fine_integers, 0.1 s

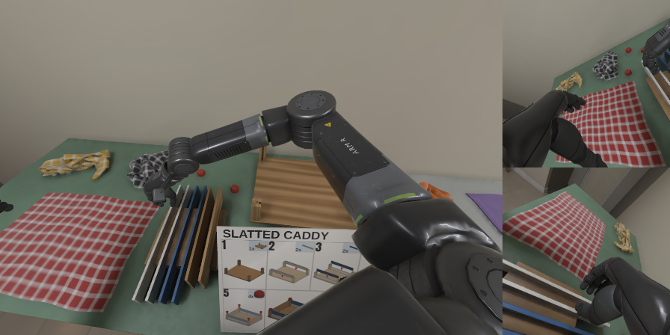R 478 68 139, -1 0 -100, 56 83 -1, 20, tips 15 29 124, 21 64 125, 4 64 125, -12 65 122, -28 67 109. L 401 340 313, 0 0 -100, -98 17 0, 96, tips 15 12 123, 21 -106 124, 4 -106 125, -13 -107 122, -28 -104 102. Base. Head -25 45. Camera 66 -31 628, 64 -30 -71, -42 -91 0
47829,6783,13866,-9226,-29923,97,2003,1495,2922,12449,2097,6426,12547,406,6423,12544,-1242,6485,12172,-2777,6670,10922,40075,33957,31281,-20164,24044,-31,9600,1506,1198,12309,2108,-10567,12423,400,-10622,12529,-1253,-10688,12155,-2814,-10439,10221,0,0,0,-4377,7840

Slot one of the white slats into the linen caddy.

45686,10134,11872,-8070,-30338,4,1983,1502,2922,12451,2094,6411,12533,406,6377,12497,-1246,6539,12176,-2768,6657,10920,40096,33940,31299,-20149,24034,-15,9600,1506,1197,12309,2108,-10567,12423,400,-10622,12529,-1253,-10688,12155,-2814,-10439,10221,5,-1,1,-4378,7846
